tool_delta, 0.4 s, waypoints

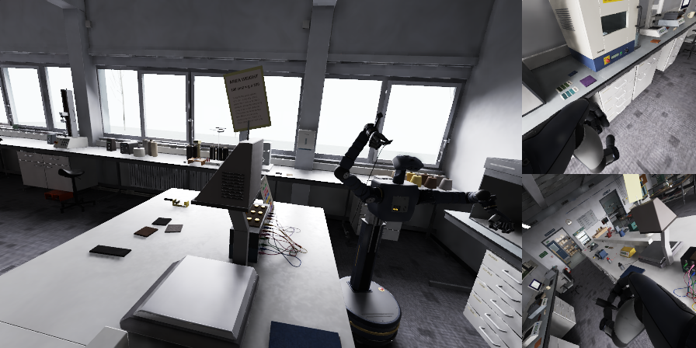R 676 88 1140, 51 38 -77, -85 10 -51, 1, tips 18 34 106, 19 57 108, 6 44 64, -10 43 56, -22 42 51. L 1415 539 1132, -34 88 -33, -82 -10 57, 7, tips 18 -31 106, 18 -63 108, 7 -44 74, -10 -40 66, -22 -39 59. Base. Camera 761, 2 25 97, 100 -7 0

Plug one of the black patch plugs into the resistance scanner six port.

R500500498500500500499t501504498i501496498m500500500r500500500l500500500 L500501499500500500500t499500500i500500500m500501500r500500500l500500500 B595496443
